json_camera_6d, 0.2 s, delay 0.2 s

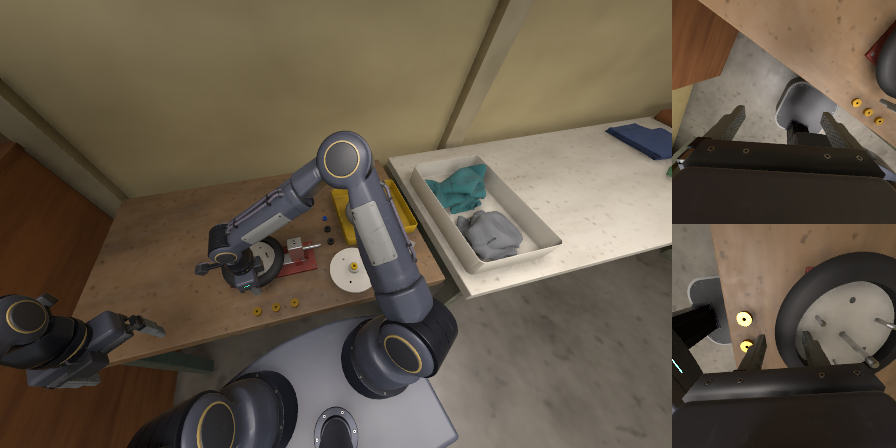R -240 174 669, 0 59 81, -37 -75 55, 52. L -419 261 449, 0 59 81, 73 -55 41, 110. Base. Camera 1508, 0 -59 -80
{"right": {"position": [-0.240, 0.174, 0.669], "rotation": [-0.931, 0.293, -0.218, -0.365, -0.753, 0.547], "gripper": 0.052}, "left": {"position": [-0.419, 0.261, 0.449], "rotation": [-0.685, -0.589, 0.429, 0.729, -0.551, 0.406], "gripper": 0.110}, "base": [0.000, 0.000, 0.000]}

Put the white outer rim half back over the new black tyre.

{"right": {"position": [-0.240, 0.152, 0.640], "rotation": [-0.931, 0.293, -0.218, -0.365, -0.753, 0.547], "gripper": 0.052}, "left": {"position": [-0.419, 0.261, 0.449], "rotation": [-0.685, -0.589, 0.429, 0.729, -0.552, 0.406], "gripper": 0.110}, "base": [0.000, 0.000, 0.000]}
